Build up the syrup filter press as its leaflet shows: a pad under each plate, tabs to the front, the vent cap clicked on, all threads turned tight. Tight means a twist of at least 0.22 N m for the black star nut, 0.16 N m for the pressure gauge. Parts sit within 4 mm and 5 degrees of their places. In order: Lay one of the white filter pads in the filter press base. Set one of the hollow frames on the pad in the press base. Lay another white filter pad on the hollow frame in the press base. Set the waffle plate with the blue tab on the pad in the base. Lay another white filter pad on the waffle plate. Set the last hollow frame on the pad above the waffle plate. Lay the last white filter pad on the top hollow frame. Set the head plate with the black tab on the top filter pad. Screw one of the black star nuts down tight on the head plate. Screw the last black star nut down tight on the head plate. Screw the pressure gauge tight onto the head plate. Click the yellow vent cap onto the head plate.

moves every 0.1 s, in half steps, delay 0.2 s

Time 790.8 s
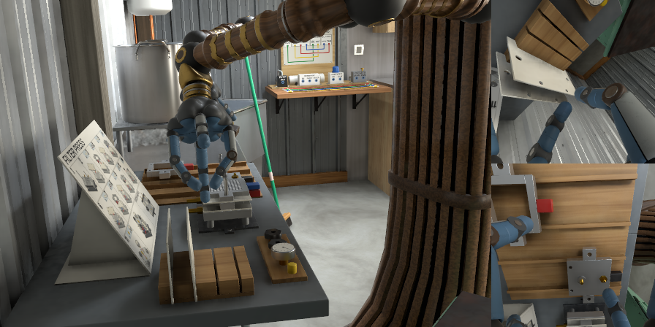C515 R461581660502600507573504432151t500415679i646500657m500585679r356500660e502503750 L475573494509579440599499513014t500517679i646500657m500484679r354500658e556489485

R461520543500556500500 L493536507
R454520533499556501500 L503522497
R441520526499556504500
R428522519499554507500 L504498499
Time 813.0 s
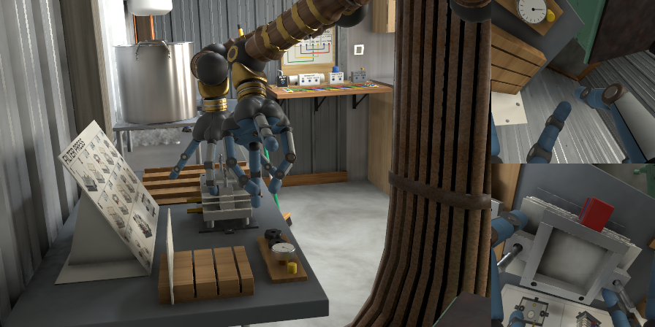C515 R481594571505600499475500403159t500405679i641500662m500585679r360500663e474524677 L506571479508579439599500513014t500516679i646500658m500483679r356500660e578469470

Rt500504500i501500499
Rt500504500
Rt500504500
hold
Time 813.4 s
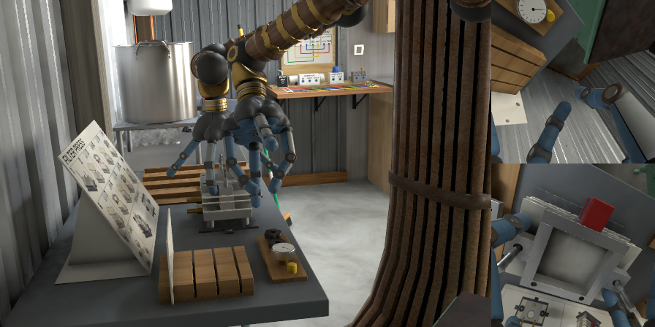C515 R481594571504600499475500403153t500412679i646500658m500585679r354500658e474524677 L506571479508579439599500513014t500516679i646500658m500483679r356500660e578469470

Ri503500497
Ri503500497
R501498501i503500497
R501496501i503500497
R501494501i503500497
Ri503500497
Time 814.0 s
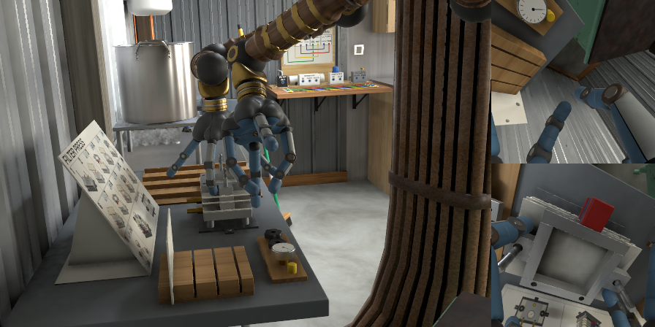C515 R481594571505600499475500403149t500415679i640500663m500585679r354500658e474524677 L506571479508579439599500513014t500516679i646500658m500483679r356500660e578469470

Ri503500497
hold
R501498501i505500496
Ri506500495
hold
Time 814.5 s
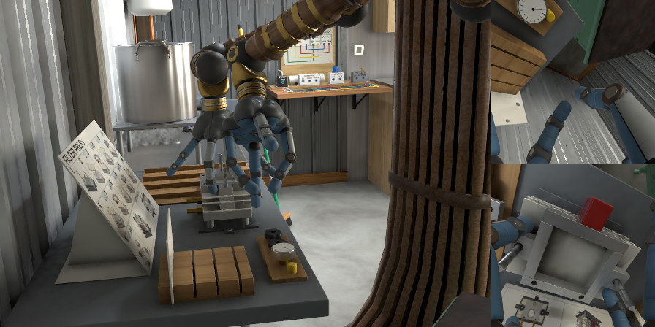C515 R481593571504600499475500403149t500415679i637500665m500585679r354500658e474523677 L506571479508579439599500513014t500516679i646500658m500483679r356500660e578469470

R501494501i505500496 L500496503
R501474501i505500496 L492482506
R501450501i505500496 L478470512
R503424503i503500497e489464494 L449470523
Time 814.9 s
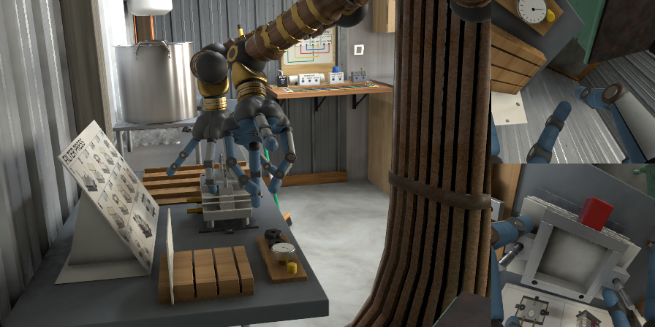C515 R481593571504600499475500403149t500415679i640500663m500585679r354500658e474523677 L506571479508579439599500513014t500516679i646500658m500483679r356500660e578468470

R502410507e486452497 L425480533
R495422537499498499500i502500498e492460528 L414490539
R485448572499496499500e501476565 L409498542
R480478598e511492592 L409506545
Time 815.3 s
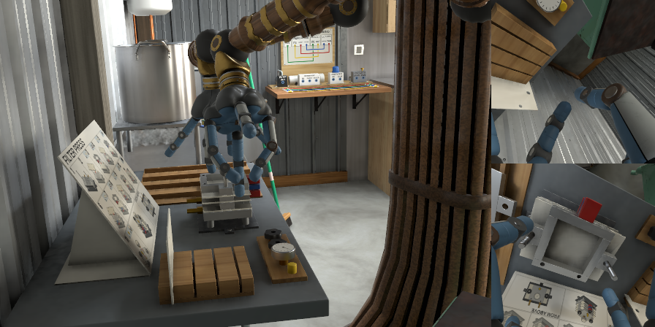C515 R481578572504600498475499403149t500415679i645500659m500585679r354500658e472515677 L495566483508579439599500513014t500516679i646500658m500483679r356500660e570468475

R477500606500500500500 L410514546499502501500
R473516605499508501500 L411520542e427538574
R470524602500514503500 L416528538
R476534599503516503500 L428538531
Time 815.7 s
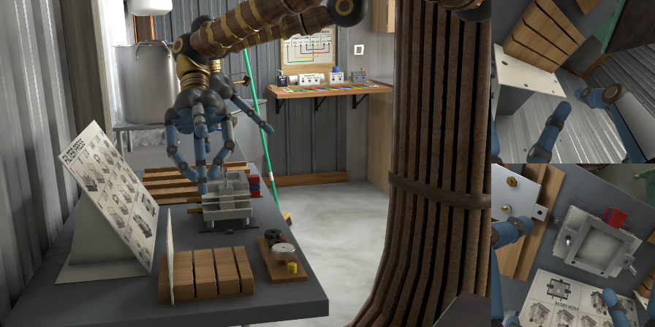C515 R476572591504600497477498403149t500415679i646500658m500585679r354500658e474513697 L474567493509579439599499514014t500516679i646500658m500483679r356500660e554474489

R488544595504514504500e541518582 L449550520
R505552589504504504500e543516576 L477548509
R522556583506494503500e545520569 L497538500
R529562568504490501500e542524555 L504520499
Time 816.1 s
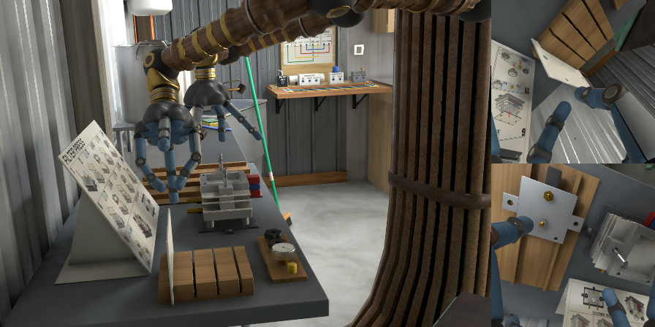C515 R471580614501600497467498406149t500415679i646500658m500585679r354500658e483517719 L457576500509579439599499514014t500516679i646500658m500483679r356500660e542484503

R527566549504488501500e534526539 L504506499
R517558528e520522517
R507544510
R503524500
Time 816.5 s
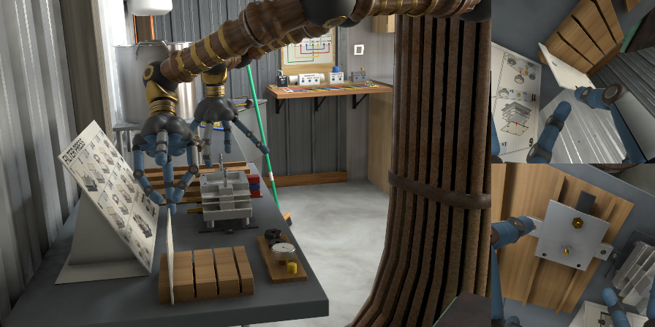C515 R475594629500600500473500404149t500415679i646500658m500585679r354500658e494523732 L457581500508579439599500513014t500516679i646500658m500483679r356500660e541487505

R503506497500500500500
hold
hold
hold
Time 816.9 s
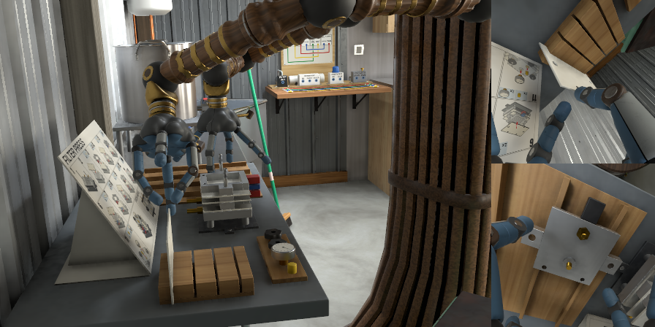C515 R476600631500600500474500403149t500415679i646500658m500585679r354500658e495525733 L456581500508579439599500513014t500516679i646500658m500483679r356500660e541488505

hold
L504498499
R503498497 L506498497
hold
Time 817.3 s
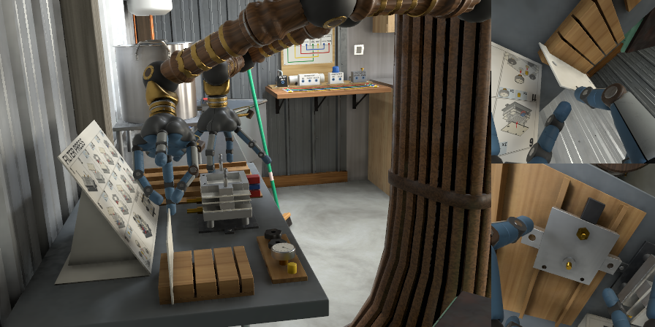C515 R476600631500600500474500403149t500415679i646500658m500585679r354500658e495525733 L456581500508579439599500513014t500516679i646500658m500483679r356500660e541487505

hold
hold
L503510500
L503524497
